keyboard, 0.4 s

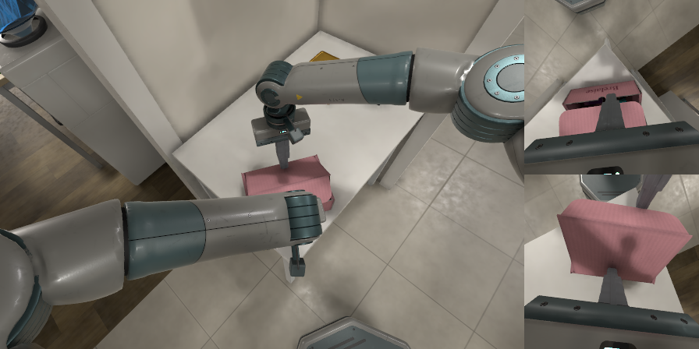R -4 626 372, 1 100 -9, -98 -1 -22, 0. L -8 621 213, -7 94 32, -98 0 -22, 0. Base. Camera 1539, -9 88 47, 99 10 0

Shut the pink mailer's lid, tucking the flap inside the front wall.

R> a1 f2 L> a8 f24 w34 i1
